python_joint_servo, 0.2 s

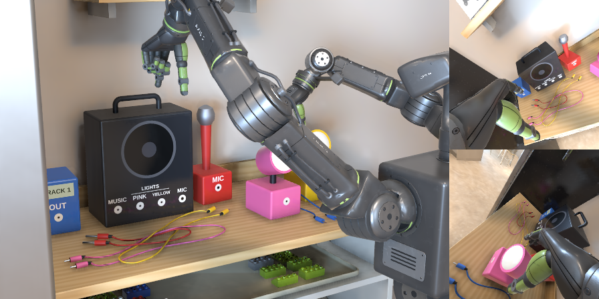R joints 109 14 -78 64 117 -79 -32, 516 35 208, 6 1 -100, 7 100 1, 96, tips 15 -12 123, 21 106 124, 4 106 126, -12 107 121, -28 104 102. L joints -10 133 42 64 120 -90 5, 430 424 397, 3 -1 -100, -100 -2 -3, 63, tips 15 6 125, 15 -99 126, 6 -44 74, -10 -40 66, -22 -39 59. Torso joints 304. Base. Camera -811 1146 627, 80 -55 -25, -57 -82 0
right.servo_j([1.900, 0.249, -1.356, 1.117, 2.040, -1.372, -0.557])
right.gripper.move(0.096)
right.move_thumb(0.015, -0.012, 0.123)
right.move_index(0.021, 0.106, 0.124)
right.move_middle(0.004, 0.106, 0.126)
right.move_ring(-0.012, 0.107, 0.121)
right.move_little(-0.028, 0.104, 0.102)
left.servo_j([-0.169, 2.317, 0.726, 1.109, 2.102, -1.563, 0.095])
left.gripper.move(0.063)
left.move_thumb(0.015, 0.006, 0.125)
left.move_index(0.015, -0.099, 0.126)
left.move_middle(0.006, -0.044, 0.074)
left.move_ring(-0.010, -0.040, 0.066)
left.move_little(-0.022, -0.039, 0.059)
torso.move(0.304)
base.move(0.000, 0.000, 0.000)

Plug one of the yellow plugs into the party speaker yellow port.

right.servo_j([1.922, 0.273, -1.315, 1.107, 2.074, -1.441, -0.604])
right.move_middle(0.004, 0.107, 0.126)
right.move_little(-0.028, 0.104, 0.103)
left.servo_j([-0.051, 2.172, 0.679, 1.410, 2.014, -1.441, 0.280])
left.gripper.move(0.049)
left.move_thumb(0.015, -0.004, 0.124)
left.move_index(0.015, -0.088, 0.123)
left.move_middle(0.006, -0.043, 0.075)
